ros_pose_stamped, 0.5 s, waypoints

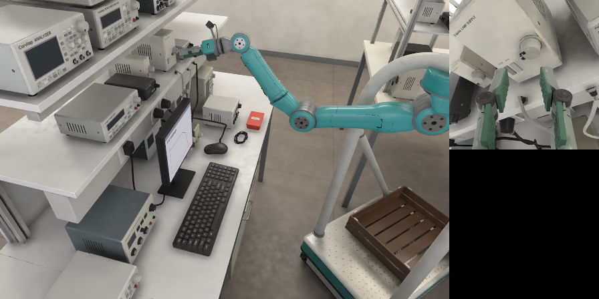R 929 -703 1335, 78 -57 -27, -60 -56 -57, 36. Camera 1410 430 1842, -40 -66 -64, -87 50 2
pose: {position: {x: 0.9295, y: -0.7027, z: 1.3347}, orientation: {x: -0.642, y: 0.472, z: -0.604, w: 0.002}}
gripper: {position: 0.0365}

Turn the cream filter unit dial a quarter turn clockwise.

pose: {position: {x: 0.9627, y: -0.6580, z: 1.3258}, orientation: {x: -0.745, y: 0.319, z: -0.546, w: -0.214}}
